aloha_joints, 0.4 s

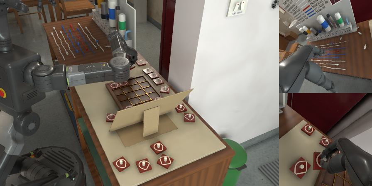R joints 97 48 -86 91 57 -83 76, 609 -295 111, -3 4 -100, 85 -52 -5, 4, tips 15 37 124, 24 56 125, 6 57 125, -10 41 57, -22 41 52. L joints 118 38 -55 98 79 -116 54, 468 185 414, 0 0 -100, -100 0 0, 96, tips 15 12 123, 21 -106 124, 4 -106 125, -13 -107 122, -28 -104 102. Torso joints 204. Base. Camera -521 -1042 926, 68 40 -61, 52 -86 1
[2.057, 0.661, -0.958, 1.715, 1.386, -2.018, 0.941, 1.00, 0.015, 0.012, 0.123, 0.021, -0.106, 0.124, 0.004, -0.106, 0.125, -0.013, -0.107, 0.122, -0.028, -0.104, 0.102, 1.689, 0.838, -1.502, 1.595, 0.987, -1.454, 1.334, 0.05, 0.015, 0.037, 0.124, 0.024, 0.056, 0.125, 0.006, 0.057, 0.125, -0.010, 0.041, 0.057, -0.022, 0.041, 0.052, 0.204, 0.000, 0.000, 0.000]

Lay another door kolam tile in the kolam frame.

[2.052, 0.662, -0.960, 1.717, 1.384, -2.015, 0.941, 1.00, 0.015, 0.012, 0.123, 0.021, -0.106, 0.124, 0.004, -0.106, 0.125, -0.013, -0.107, 0.122, -0.028, -0.104, 0.102, 1.679, 1.068, -1.497, 1.900, 1.019, -1.657, 1.649, 0.00, 0.017, 0.051, 0.119, 0.022, 0.048, 0.122, 0.006, 0.051, 0.122, -0.011, 0.042, 0.056, -0.021, 0.042, 0.052, 0.205, 0.000, 0.000, 0.000]
